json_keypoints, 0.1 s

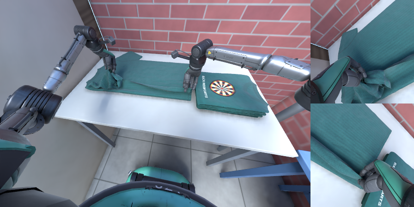R 567 -72 855, -50 1 -87, 87 -1 -50, 0, tips 17 42 123, 22 58 125, 2 57 125, -12 52 122, -28 53 109. L 622 372 895, -28 0 -96, -96 1 28, 0, tips 14 -58 116, 21 -48 122, 3 -61 126, -12 -52 122, -28 -54 109. Base. Head 10 45. Camera 140 14 1272, 59 12 -80, 17 -98 -2
{"right": {"points": [627.1, -73.1, 959.0, 558.5, -71.7, 860.0, 575.9, -72.0, 850.0], "thumb": [17.1, 42.2, 122.9], "index": [22.1, 57.5, 125.5], "middle": [2.5, 56.6, 124.7], "ring": [-12.5, 51.6, 121.9], "little": [-27.6, 52.9, 109.2]}, "left": {"points": [655.4, 372.9, 1010.6, 612.0, 372.5, 898.3, 631.1, 372.3, 892.7], "thumb": [14.1, -58.1, 116.5], "index": [21.3, -47.8, 121.7], "middle": [3.5, -60.8, 126.1], "ring": [-12.5, -52.0, 121.8], "little": [-27.7, -53.9, 109.4]}, "base": [0.0, 0.0, 0.000], "head": [0.175, 0.784]}

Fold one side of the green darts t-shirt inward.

{"right": {"points": [630.8, -73.3, 951.1, 559.6, -71.5, 854.0, 576.6, -71.7, 843.5], "thumb": [21.7, 80.8, 98.5], "index": [19.1, 32.4, 113.4], "middle": [4.3, 44.6, 118.9], "ring": [-12.5, 52.3, 121.8], "little": [-27.5, 52.8, 109.2]}, "left": {"points": [668.0, 373.0, 994.1, 624.4, 372.6, 881.8, 643.6, 372.4, 876.2], "thumb": [20.7, -77.7, 102.0], "index": [19.6, -35.2, 114.8], "middle": [5.1, -44.9, 118.5], "ring": [-12.5, -51.9, 121.7], "little": [-27.6, -53.8, 109.4]}, "base": [0.1, 0.0, 0.000]}
